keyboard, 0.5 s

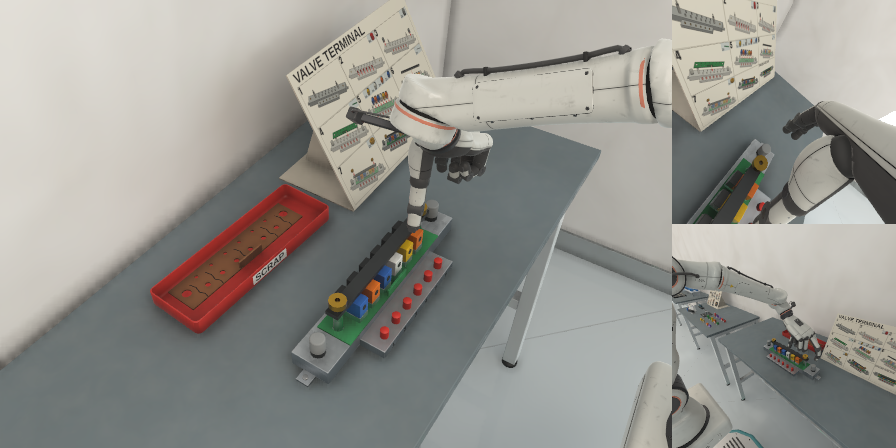R 157 725 831, 0 100 0, 46 0 89, 136, tips 21 -15 175, 34 148 177, 9 149 178, -14 57 94, -30 55 85. Base. Camera 1695, -1 69 72, 100 1 0

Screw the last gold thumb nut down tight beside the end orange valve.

> d45 r38 s31 q36
